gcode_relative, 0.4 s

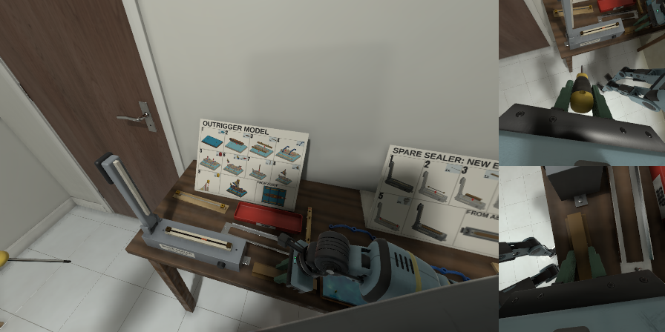R 323 -145 20, 21 43 -88, 90 -43 0, 25. L 316 390 352, 27 -39 -88, -82 -57 0, 33. Base. Head -10 41. Camera 108 -15 642, 74 -14 -66, -18 -98 0

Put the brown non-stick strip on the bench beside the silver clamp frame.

T1 G91 G1 X-0.2 Y0.3 Z-0.7 A-0.1 B0.1 C0.0 S38.8
T2 G91 G1 X0.0 Y0.0 Z0.0 A0.0 B0.0 C0.0 S0.0
